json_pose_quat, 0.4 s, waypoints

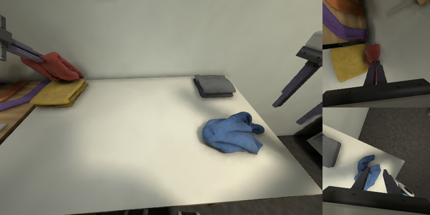R 375 -320 152, 0 0 -100, -93 -37 0, 51. L 590 509 180, 68 8 -73, 73 8 68, 5. Base. Head 3 46. Camera 151 4 376, 70 3 -72, 5 -100 0
{"right": {"position": [0.375, -0.320, 0.152], "rotation": [0.002, 0.828, -0.561, 0.000], "gripper": 0.051}, "left": {"position": [0.590, 0.509, 0.180], "rotation": [0.243, 0.620, 0.693, 0.276], "gripper": 0.005}, "base": [0.000, 0.000, 0.000], "head": [0.050, 0.798]}

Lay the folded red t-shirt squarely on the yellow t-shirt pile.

{"left": {"position": [0.507, 0.499, 0.112], "rotation": [0.265, 0.611, 0.684, 0.298], "gripper": 0.000}}
